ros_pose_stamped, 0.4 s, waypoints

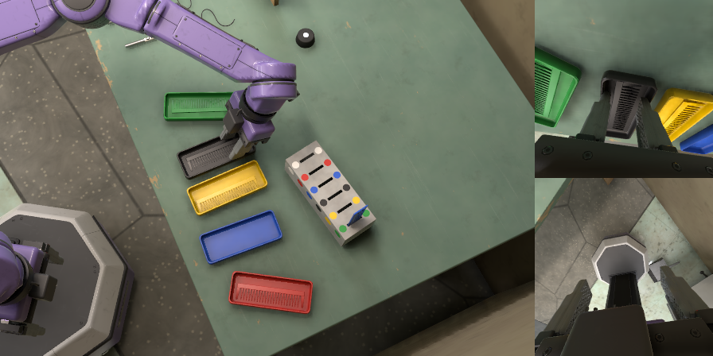R 356 -84 216, 0 0 -100, 0 -100 0, 94. L 573 273 22, -34 -22 -92, 54 -84 0, 36. Camera 694 -160 1098, -4 33 -94, 99 15 1
right_pose: {position: {x: 0.3565, y: -0.0844, z: 0.2162}, orientation: {x: -1.000, y: 0.000, z: 0.000, w: 0.000}}
right_gripper: {position: 0.0940}
left_pose: {position: {x: 0.5733, y: 0.2728, z: 0.0219}, orientation: {x: 0.940, y: 0.274, z: -0.197, w: 0.059}}
left_gripper: {position: 0.0356}

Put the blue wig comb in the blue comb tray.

left_pose: {position: {x: 0.5734, y: 0.2728, z: 0.0384}, orientation: {x: 0.940, y: 0.274, z: -0.197, w: 0.059}}
left_gripper: {position: 0.0443}
